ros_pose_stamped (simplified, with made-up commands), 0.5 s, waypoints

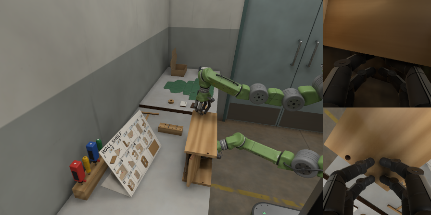R 687 -212 245, 0 0 -100, 69 73 0, 8, tips 19 -12 145, 18 12 145, -18 12 145, -18 -12 145. L 688 23 112, 91 18 -37, 36 8 93, 3, tips 18 9 147, 18 -9 147, -18 -9 146, -18 10 146. Base. Camera 644 890 916, 24 -83 -51, -96 -27 -1
right_pose: {position: {x: 0.6868, y: -0.2119, z: 0.2455}, orientation: {x: 0.370, y: 0.929, z: -0.001, w: 0.002}}
right_gripper: {position: 0.0076}
right_thumb: {thumb_x: 0.0187, thumb_y: -0.0115, thumb_z: 0.1451}
right_index: {index_x: 0.0184, index_y: 0.0120, index_z: 0.1450}
right_middle: {middle_x: -0.0184, middle_y: 0.0117, middle_z: 0.1451}
right_ring: {ring_x: -0.0184, ring_y: -0.0120, ring_z: 0.1451}
left_pose: {position: {x: 0.6875, y: 0.0230, z: 0.1119}, orientation: {x: 0.522, y: 0.642, z: 0.433, w: 0.358}}
left_gripper: {position: 0.0026}
left_thumb: {thumb_x: 0.0185, thumb_y: 0.0093, thumb_z: 0.1469}
left_index: {index_x: 0.0184, index_y: -0.0094, index_z: 0.1467}
left_middle: {middle_x: -0.0184, middle_y: -0.0095, middle_z: 0.1465}
left_ring: {ring_x: -0.0184, ring_y: 0.0096, ring_z: 0.1463}
base: {forward: 0.0000, left: 0.0000, turn_left: 0.000}

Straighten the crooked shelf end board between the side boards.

right_pose: {position: {x: 0.6859, y: -0.2112, z: 0.2266}, orientation: {x: 0.371, y: 0.929, z: -0.002, w: -0.001}}
right_gripper: {position: 0.0304}
right_thumb: {thumb_x: 0.0184, thumb_y: -0.0242, thumb_z: 0.1496}
right_index: {index_x: 0.0184, index_y: 0.0217, index_z: 0.1485}
right_middle: {middle_x: -0.0184, middle_y: 0.0219, middle_z: 0.1487}
right_ring: {ring_x: -0.0184, ring_y: -0.0211, ring_z: 0.1486}
left_pose: {position: {x: 0.6698, y: 0.0297, z: 0.1105}, orientation: {x: 0.511, y: 0.653, z: 0.435, w: 0.351}}
left_gripper: {position: 0.0034}
left_thumb: {thumb_x: 0.0184, thumb_y: 0.0102, thumb_z: 0.1459}
base: {forward: -0.0001, left: 0.0000, turn_left: 0.000}
